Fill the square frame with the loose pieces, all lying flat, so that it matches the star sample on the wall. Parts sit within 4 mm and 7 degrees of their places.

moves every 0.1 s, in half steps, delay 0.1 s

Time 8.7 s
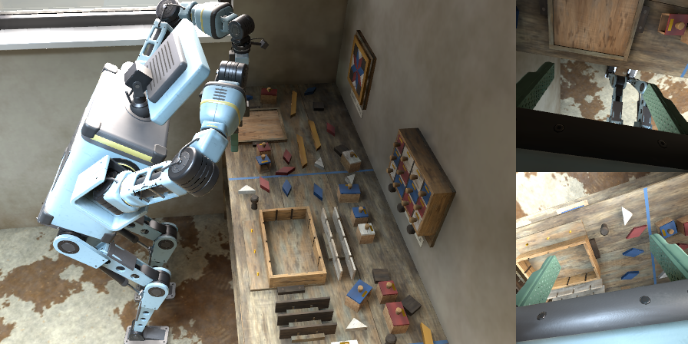C542 R486723542500600500494500600110e465695472 L489739646501600501506501400110e423693686

hold
B502501496
B507503484
B515506469
B523508454
B529510442
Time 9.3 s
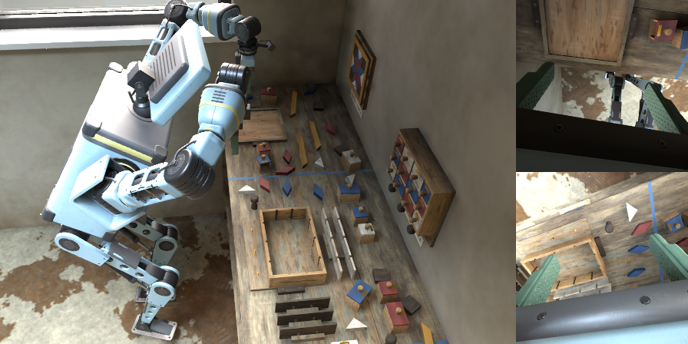C542 R488723537501600500500500600110e464695470 L498739641501600501500501400110e432693685

B532511433
B533512430
B534512429
B533511433
B530510439
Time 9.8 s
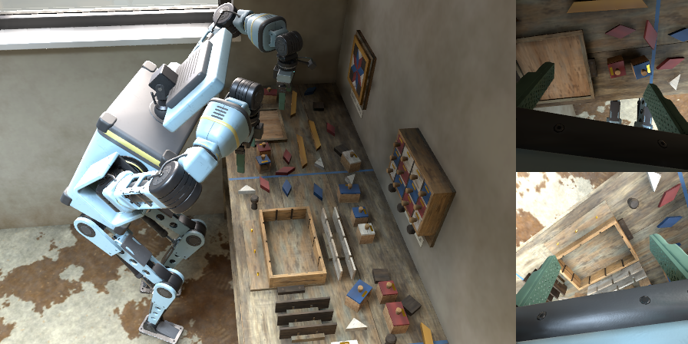C542 R497723517500600500525500597110e456695458 L532739615501600501475501403110e477693675

B525509449
B518507462
B510504477
hold
hold
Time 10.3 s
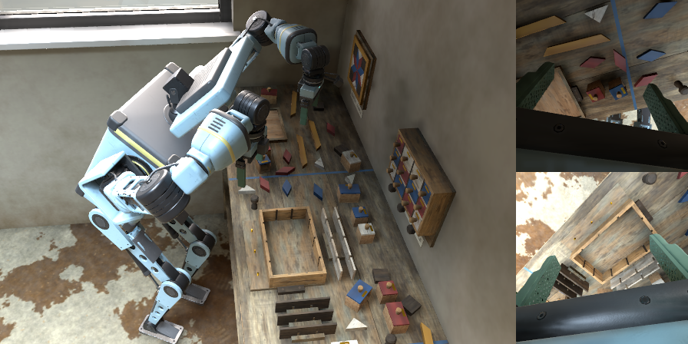C542 R500723504500600500539500592110e449695451 L549739596500600501461501408110e507693661

hold
hold
hold
hold
hold
